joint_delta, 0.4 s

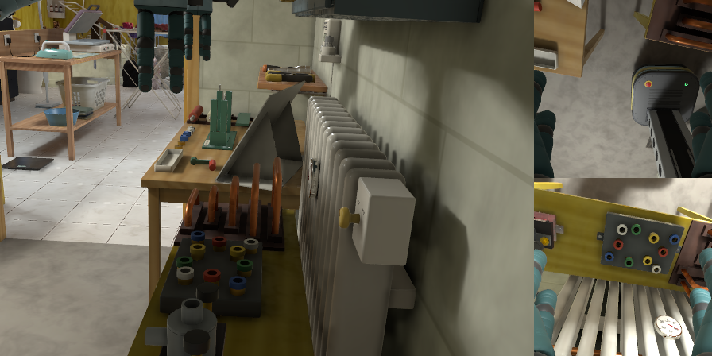R joints 120 48 -100 104 -67 97 146, 440 -185 1037, 0 0 -100, 0 100 0, 112, tips 19 -66 131, 19 66 131, -19 66 131, -19 -66 131. L joints 122 50 -108 84 -71 98 -57, 513 289 1037, 0 0 -100, 0 -100 0, 112, tips 19 66 131, 19 -66 131, -19 -66 131, -19 66 131. Torso joints 620. Base. Camera 445 -896 1119, 19 94 -30, 98 -19 6

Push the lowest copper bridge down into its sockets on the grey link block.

R496495498492499499496500 L496494499489501499494500 B509500513
